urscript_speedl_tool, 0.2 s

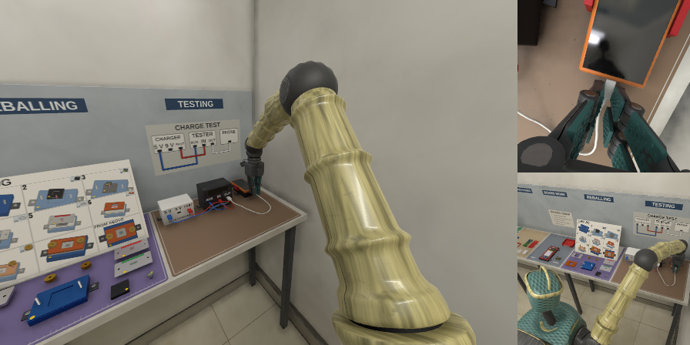R -21 419 845, 0 100 0, 81 0 59, 11. Base. Camera 475, 0 36 93, 100 0 0

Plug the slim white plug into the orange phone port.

speedl(in_tool([0.000, 0.000, 0.000, -0.01, 0.01, 0.01]), a=5)
rq_move(205)
set_base([0.000, 0.000, 0.00])
